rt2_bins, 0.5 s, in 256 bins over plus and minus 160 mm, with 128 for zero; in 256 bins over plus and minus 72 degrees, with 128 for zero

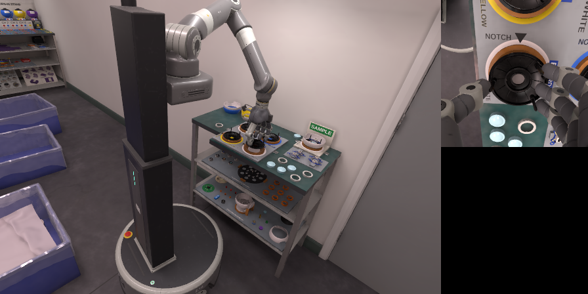R 420 -117 77, 0 -1 -100, 98 20 0, 64, tips 0 -47 176, 30 46 178, 0 41 177, -30 45 178. Base. Camera -406 -824 674, 55 65 -53, 79 -60 9

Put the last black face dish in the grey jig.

0 127 129 113 128 128 128 172 128 128 128 128 128 128 128 128 128 128 128 128 128 128 128
